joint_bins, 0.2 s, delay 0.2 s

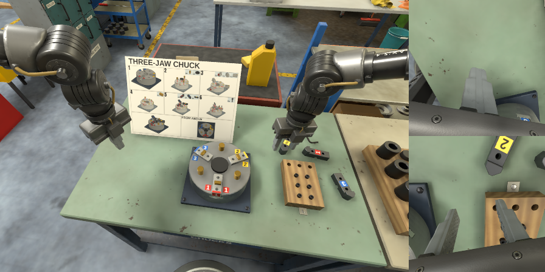R joints 102 32 -126 102 -60 5 -26, 517 -272 101, 0 0 -100, 7 -100 0, 50. L joints 107 35 -115 116 -71 6 40, 475 250 172, 0 0 -100, 78 -62 0, 0. Torso joints 843. Base. Camera 125 0 652, 62 0 -78, -1 -100 0

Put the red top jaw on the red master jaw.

124 141 127 115 129 129 44 117 128 128 128 128 128 128 128 0 128 128 128 128
